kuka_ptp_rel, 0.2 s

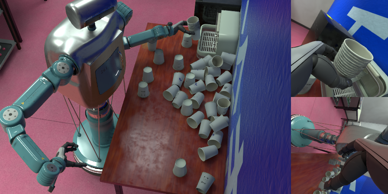R joints 71 96 -73 81 -36 109 -1, 310 -472 273, 40 66 -64, -88 46 -7, 84, tips 15 -3 125, 21 96 126, 4 97 126. L joints -15 0 50 118 -8 -25 112, 319 615 164, 94 28 -18, 29 -95 7, 58, tips 15 -9 125, 21 -82 126, 4 -82 125. Torso joints 298. Base. Camera 977 -943 1614, -34 52 -78, 85 52 -3

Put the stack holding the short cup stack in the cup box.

R: PTP_REL {A1 0.01, A2 -0.03, A3 0.03, A4 0.02, A5 -0.01, A6 -0.02, A7 0.07}
R: GRIP(84.2)
L: PTP_REL {A1 1.81, A2 0.10, A3 0.00, A4 -1.66, A5 -0.46, A6 1.14, A7 -0.01}
L: GRIP(42.7)
